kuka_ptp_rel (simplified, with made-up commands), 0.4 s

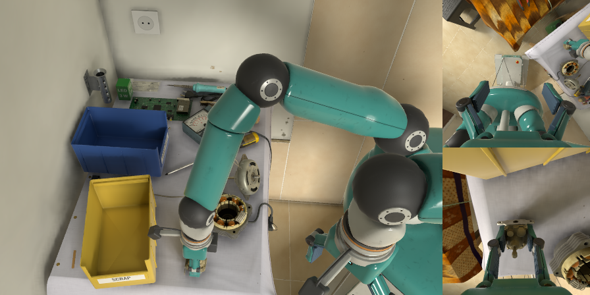R joints 23 46 101 -45 28 62, 484 -365 25, 4 -4 -100, -71 -71 0, 35. L joints -42 35 76 -15 82 45, 436 -54 384, 0 0 -100, 0 -100 0, 96. Torso joints 524. Camera 729 33 973, -42 -51 -75, -77 64 -1

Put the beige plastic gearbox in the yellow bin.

R: PTP_REL {A1 0.93, A2 -7.36, A3 1.22, A4 7.10, A5 4.17, A6 -3.81}
R: GRIP(0.0)
